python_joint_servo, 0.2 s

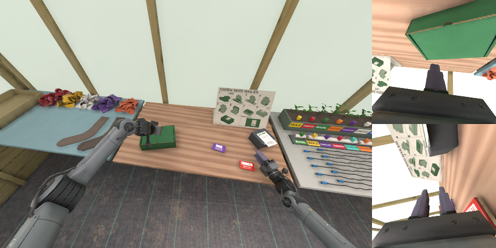R joints 30 49 -63 60 25 21 -22, 665 -416 88, 94 32 -10, -10 -3 -99, 26. L joints 60 28 -53 62 -49 -32 75, 753 201 178, 61 -18 -77, 28 96 0, 0. Torso joints 449. Base. Camera 239 5 801, 68 4 -74, 6 -100 0
right.servo_j([0.516, 0.860, -1.099, 1.041, 0.444, 0.362, -0.375])
right.gripper.move(0.026)
left.servo_j([1.052, 0.489, -0.929, 1.091, -0.855, -0.551, 1.312])
left.gripper.move(0.000)
torso.move(0.449)
base.move(0.000, 0.000, 0.000)

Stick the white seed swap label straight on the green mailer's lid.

right.servo_j([0.517, 0.858, -1.100, 1.041, 0.443, 0.361, -0.376])
left.servo_j([1.054, 0.490, -0.929, 1.088, -0.856, -0.551, 1.310])
base.move(-0.004, -0.059, 0.024)
